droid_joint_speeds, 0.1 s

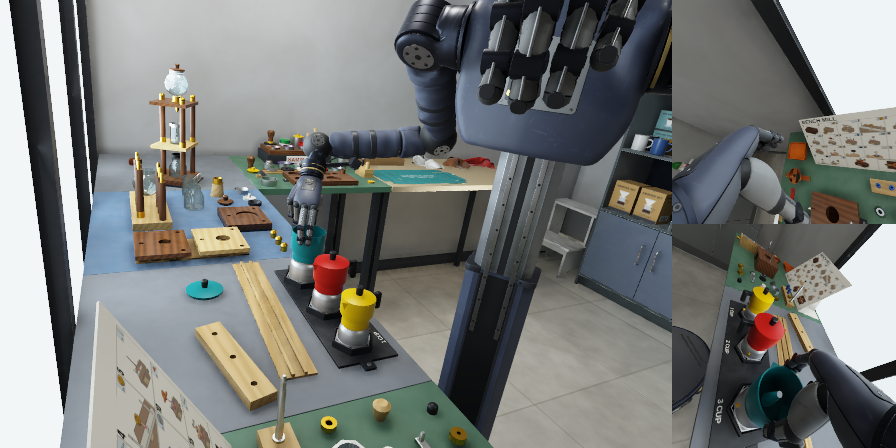R joints -51 0 58 113 78 -75 -82, 89 -436 133, 0 0 -100, 92 38 0, 75, tips 15 3 125, 23 93 126, 5 93 125, -10 43 56, -22 42 51. L joints 88 16 -63 84 51 -97 55, 630 38 536, 0 0 -100, -100 0 0, 96, tips 15 12 123, 21 -106 124, 4 -106 125, -13 -107 122, -28 -104 102. Torso joints 899. Base. Camera 949 86 538, -83 -43 -35, -50 86 11

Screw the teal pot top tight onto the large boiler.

[0.00, 0.01, 0.00, -0.02, 0.00, 0.00, 0.00, 0.37, -0.014, -0.201, 0.050, 0.004, 0.095, 0.000, -0.001, 0.111, 0.022, 0.000, 0.000, 0.000, 0.000, 0.000, 0.000, 0.00, -0.01, 0.00, -0.01, 0.00, 0.00, 0.00, 0.00, 0.000, 0.000, 0.000, 0.000, 0.000, 0.000, 0.000, 0.000, 0.000, 0.000, 0.000, 0.000, 0.000, 0.000, 0.000, 0.000, 0.000, 0.000, 0.00]
